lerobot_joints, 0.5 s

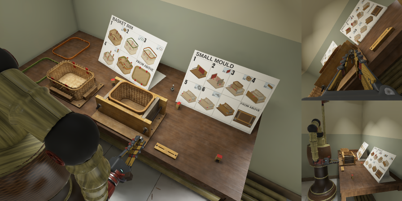R joints 55 45 57 84 -88 -90 -136, 473 -153 57, 84 54 0, 34 -54 -77, 18. Torso joints 288. Base. Camera 263 -578 869, 34 57 -75, 89 -45 6
{"j1.pos": 55.4, "j2.pos": 45.3, "j3.pos": 56.8, "j4.pos": 84.1, "j5.pos": -88.2, "j6.pos": -90.1, "j7.pos": -136.0, "grip.pos": 14, "t1.pos": 288.3, "forward.pos": 0.0, "left.pos": 0.0, "turn_left.pos": 0.0}

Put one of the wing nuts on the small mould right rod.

{"j1.pos": 55.4, "j2.pos": 45.4, "j3.pos": 56.8, "j4.pos": 83.9, "j5.pos": -88.2, "j6.pos": -90.1, "j7.pos": -135.8, "grip.pos": 0, "t1.pos": 288.3, "forward.pos": 0.2, "left.pos": 0.1, "turn_left.pos": 0.0}
